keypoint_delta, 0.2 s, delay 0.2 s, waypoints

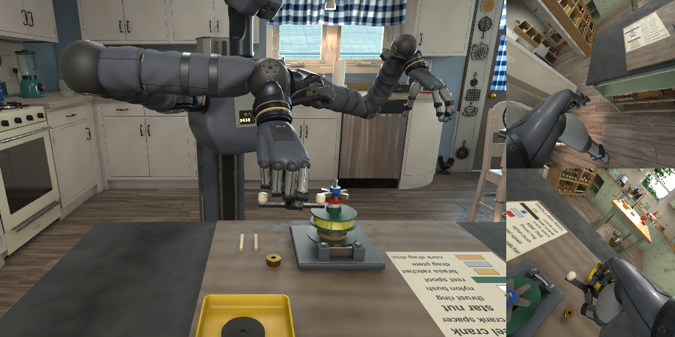R 60 214 511, 0 100 0, 19 0 -98, 7, tips 18 30 107, 18 61 108, 7 43 64, -10 41 57, -22 41 52. L 498 132 1004, 0 100 0, -51 0 86, 96, tips 15 12 123, 21 -106 124, 4 -106 125, -13 -107 122, -28 -104 102. Base. Camera 344, 0 28 96, 100 0 0

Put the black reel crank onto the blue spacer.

R565458561502500494497500508t500506497i501492496m500501499r500501499l501499501 L501500500 B500500500
